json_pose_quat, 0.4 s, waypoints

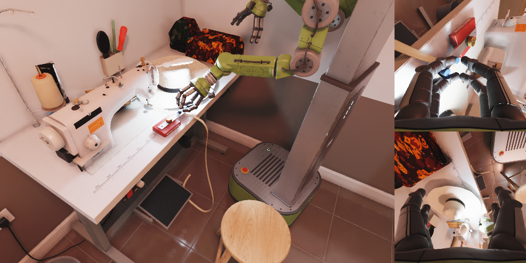R 371 32 1008, 27 21 -94, -96 18 -23, 126, tips 18 -74 147, 18 74 147, -18 74 147, -18 -74 147. L 329 471 816, 23 78 -58, 17 55 81, 8, tips 19 8 146, 18 -16 146, -18 -8 145, -18 6 144. Base. Camera -317 1018 1455, 51 -52 -68, -69 -72 3
{"right": {"position": [0.371, 0.032, 1.008], "rotation": [0.174, -0.639, 0.749, -0.007], "gripper": 0.126, "thumb": [0.018, -0.074, 0.147], "index": [0.018, 0.074, 0.147], "middle": [-0.018, 0.074, 0.147], "ring": [-0.018, -0.074, 0.147]}, "left": {"position": [0.329, 0.471, 0.816], "rotation": [0.061, 0.129, 0.879, 0.454], "gripper": 0.008, "thumb": [0.019, 0.008, 0.146], "index": [0.018, -0.016, 0.146], "middle": [-0.018, -0.008, 0.145], "ring": [-0.018, 0.006, 0.144]}, "base": [0.000, 0.000, 0.000]}

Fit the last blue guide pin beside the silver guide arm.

{"left": {"position": [0.327, 0.464, 0.845], "rotation": [0.060, 0.130, 0.882, 0.450], "gripper": 0.037, "thumb": [0.019, 0.029, 0.147], "index": [0.018, -0.029, 0.147], "middle": [-0.018, -0.029, 0.146], "ring": [-0.018, 0.029, 0.146]}}
